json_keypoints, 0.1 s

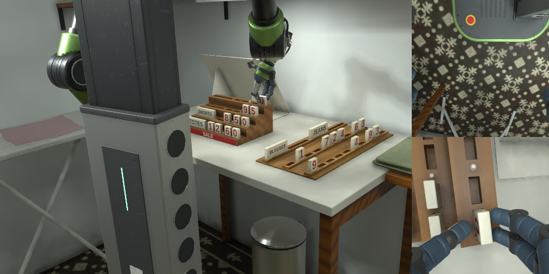R 610 61 1005, 27 25 -93, 95 -22 21, 18, tips 0 -18 145, 12 18 146, -12 18 146. L 92 221 773, 2 -1 -100, -100 9 -2, 126, tips 0 75 145, 12 -74 147, -12 -74 147. Base. Camera -772 -704 1398, 75 57 -33, 59 -81 -7
{"right": {"points": [578.0, 30.9, 1116.3, 591.9, 65.1, 1000.5, 628.4, 56.7, 1008.7], "thumb": [0.0, -17.5, 144.7], "index": [11.5, 18.1, 146.0], "middle": [-11.5, 17.8, 146.5]}, "left": {"points": [89.0, 222.1, 892.7, 19.3, 228.3, 770.9, 164.7, 214.6, 774.6], "thumb": [0.0, 75.2, 145.4], "index": [11.5, -74.1, 146.5], "middle": [-11.5, -74.1, 146.5]}, "base": [0.0, 0.0, 0.000]}

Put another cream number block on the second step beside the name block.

{"right": {"points": [578.1, 31.1, 1133.6, 588.0, 66.0, 1016.9, 631.7, 56.1, 1026.7], "thumb": [0.0, -22.2, 144.7], "index": [11.5, 21.0, 146.0], "middle": [-11.5, 20.8, 146.5]}, "left": {"points": [89.1, 222.0, 892.8, 19.3, 228.2, 771.0, 164.7, 214.6, 774.6]}}
